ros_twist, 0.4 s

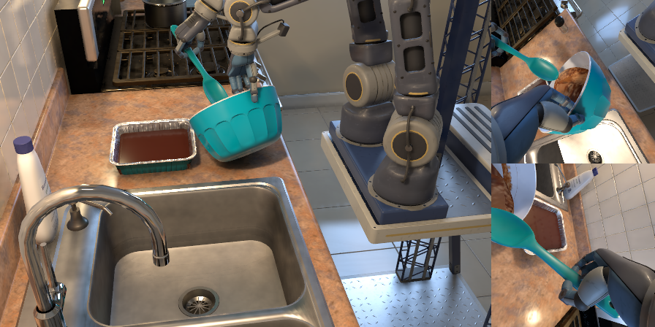R 671 -260 1116, 8 -27 -96, 89 46 -5, 8, tips 14 24 91, 15 52 92, 5 38 53, -9 36 47. L 541 7 1111, -21 48 -85, -29 80 52, 0, tips 13 -33 104, 18 -43 106, 1 -42 105, -10 -44 102. Camera 711 1088 1654, -12 -83 -55, -99 14 0

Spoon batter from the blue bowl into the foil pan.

right_twist: {linear: {x: 0.000, y: 0.000, z: 0.000}, angular: {x: 0.00, y: 0.00, z: 0.00}}
right_gripper: {position: 0.000}
right_thumb: {thumb_x: 0.000, thumb_y: 0.000, thumb_z: 0.000}
right_index: {index_x: 0.000, index_y: 0.000, index_z: 0.000}
right_middle: {middle_x: 0.000, middle_y: 0.000, middle_z: 0.000}
right_ring: {ring_x: 0.000, ring_y: 0.000, ring_z: 0.000}
left_twist: {linear: {x: -0.012, y: 0.024, z: -0.012}, angular: {x: -0.08, y: -0.02, z: 0.00}}
left_gripper: {position: 0.000}
left_thumb: {thumb_x: 0.000, thumb_y: 0.000, thumb_z: 0.000}
left_index: {index_x: 0.000, index_y: 0.000, index_z: 0.000}
left_middle: {middle_x: 0.000, middle_y: 0.000, middle_z: 0.000}
left_ring: {ring_x: 0.000, ring_y: 0.000, ring_z: 0.000}
